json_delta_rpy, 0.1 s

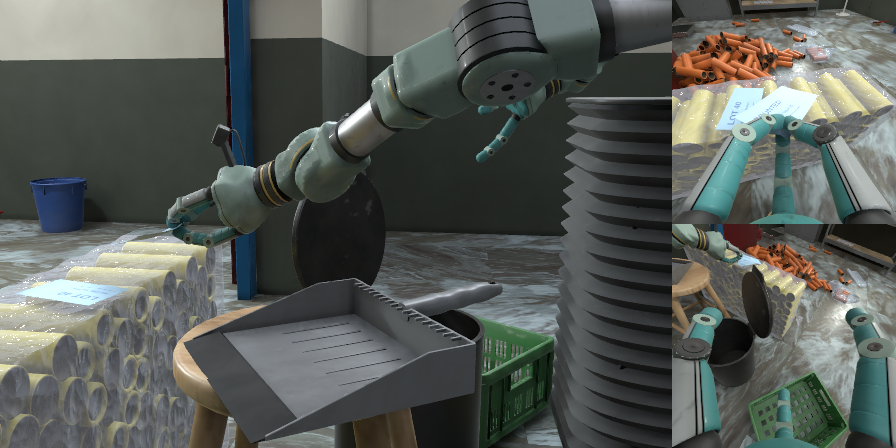R 408 -402 669, 84 35 -42, 25 -93 -27, 142, tips 0 -82 147, 71 41 147, -71 41 147. L 823 39 539, 90 -20 -39, 0 -89 46, 0, tips 0 6 147, 7 -2 148, -6 -6 147. Camera 447 928 722, 17 -97 -19, -99 -17 0

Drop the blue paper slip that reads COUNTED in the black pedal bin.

{"left": {"position": {"x": 0.0, "y": -0.6, "z": 2.3}, "grip": 0.12}}
